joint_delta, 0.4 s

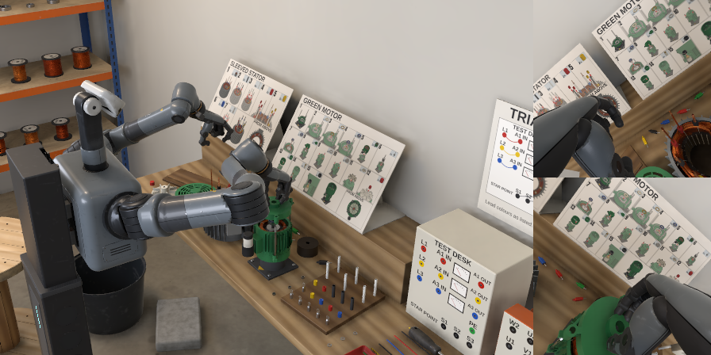R joints 97 74 -91 129 64 -66 82, 557 -106 244, -1 -1 -100, 100 5 -1, 29, tips 16 18 124, 25 62 125, 6 63 124, -14 43 56. L joints 34 62 -12 128 53 -100 52, 546 260 289, -1 0 -100, -99 -11 1, 28, tips 17 -16 108, 27 -78 109, 6 -44 75, -13 -40 66. Torso joints 610. Base. Camera -402 -1595 1292, 46 74 -48, 85 -53 0

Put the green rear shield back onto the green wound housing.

R478494490502466509515485t505541486i498478491m500482491r500500500 L500500500501500500500501t500500500i500500500m500500500r500500500 B500500500
